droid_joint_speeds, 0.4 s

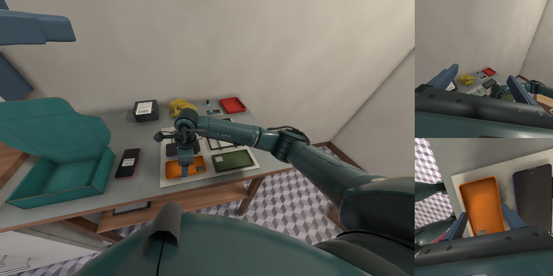R joints 61 18 -71 97 -114 92 -18, 428 4 40, 0 18 -98, 100 -1 0, 76. L joints 76 57 -17 143 -103 74 35, 354 135 482, 78 -61 -14, -63 -75 -20, 110. Torso joints 409. Base. Head -13 45. Camera 109 -19 490, 69 -16 -70, -23 -97 0

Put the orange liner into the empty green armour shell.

[0.03, 0.00, 0.02, 0.01, 0.03, 0.03, 0.01, 0.33, 0.00, 0.00, 0.00, 0.00, 0.00, 0.00, 0.00, 0.00, 0.000, 0.000, 0.000, 0.000, 0.00, 0.00]
